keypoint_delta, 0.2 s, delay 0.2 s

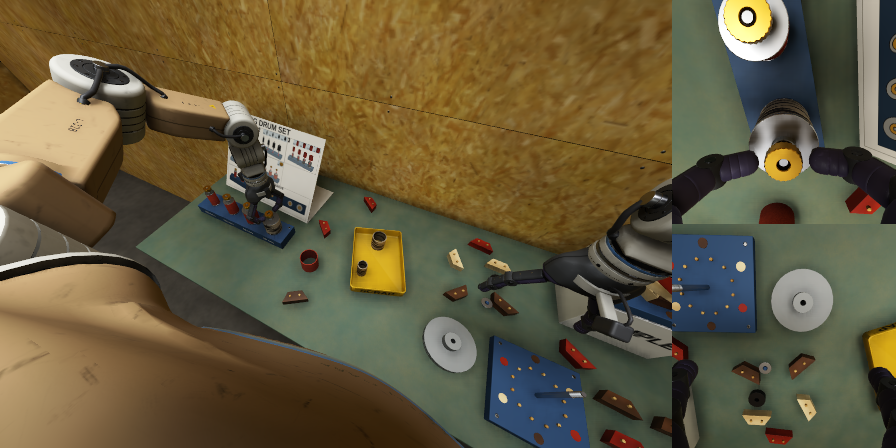R 338 391 130, 0 100 0, -88 0 47, 126, tips 0 -74 146, 0 74 147. L -213 548 466, 0 100 -1, 60 1 80, 34, tips 0 25 130, 0 -25 131. Base. Head 28 51. Camera 653, 0 78 62, 100 0 0

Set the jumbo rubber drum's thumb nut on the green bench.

R500500500 L500500499517500460483500543t500497500i500503500 B500500500
